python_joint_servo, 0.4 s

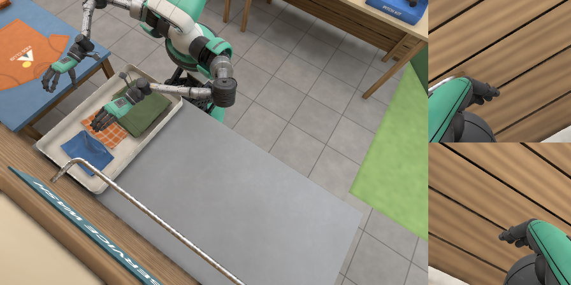R joints 129 58 -110 109 36 -40 81, 661 -171 309, 62 19 -76, 77 4 63, 96, tips 15 -12 123, 21 101 126, 4 106 125, -13 107 122, -28 104 102. L joints 136 45 -115 112 33 -55 98, 645 99 314, 64 -14 -76, -77 -4 -64, 96, tips 15 12 123, 21 -104 125, 3 -106 125, -13 -107 122, -28 -104 102. Torso joints 194. Base. Camera 749 725 1234, -34 -23 -91, -66 75 6
right.servo_j([2.255, 1.017, -1.914, 1.910, 0.629, -0.697, 1.420])
right.gripper.move(0.096)
right.move_thumb(0.015, -0.012, 0.123)
right.move_index(0.021, 0.101, 0.126)
right.move_middle(0.004, 0.106, 0.125)
right.move_ring(-0.013, 0.107, 0.122)
right.move_little(-0.028, 0.104, 0.102)
left.servo_j([2.367, 0.781, -2.006, 1.958, 0.574, -0.952, 1.716])
left.gripper.move(0.096)
left.move_thumb(0.015, 0.012, 0.123)
left.move_index(0.021, -0.104, 0.125)
left.move_middle(0.003, -0.106, 0.125)
left.move_ring(-0.013, -0.107, 0.122)
left.move_little(-0.028, -0.104, 0.102)
torso.move(0.194)
base.move(0.000, 0.000, 0.000)

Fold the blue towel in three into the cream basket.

finish()
